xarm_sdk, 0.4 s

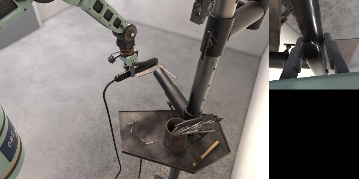R 659 238 141, 10 -1 -100, -31 95 -4, 35. Camera 458 -538 818, 20 69 -70, 96 -27 1
arm.set_servo_cartesian([659.2, 238.3, 141.0, -177.5, 5.1, -161.4])
arm.set_gripper_position(368)

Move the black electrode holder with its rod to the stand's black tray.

arm.set_servo_cartesian([621.8, 175.1, 118.7, -178.0, 6.0, -191.2])
arm.set_gripper_position(5)
